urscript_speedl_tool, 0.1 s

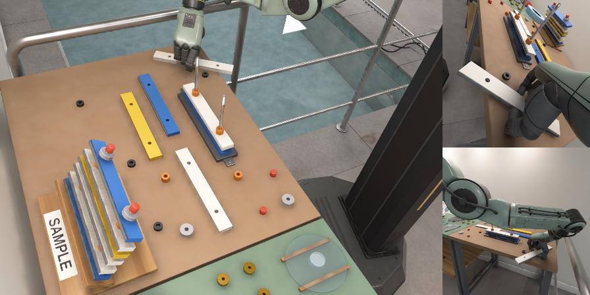R -16 815 1044, 0 100 0, -19 0 -98, 16, tips 22 31 128, 23 80 129, 8 52 84, -13 49 75. Base. Camera 812, 7 75 66, 100 -9 0

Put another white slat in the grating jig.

speedl(in_tool([0.000, 0.000, 0.000, 0.00, 0.00, 0.00]), a=5)
rq_move(252)
set_thumb([0.000, 0.000, 0.000])
set_index([0.000, -0.010, 0.000])
set_middle([0.000, 0.000, -0.022])
set_ring([0.000, 0.000, -0.011])
set_base([0.000, 0.000, 0.00])
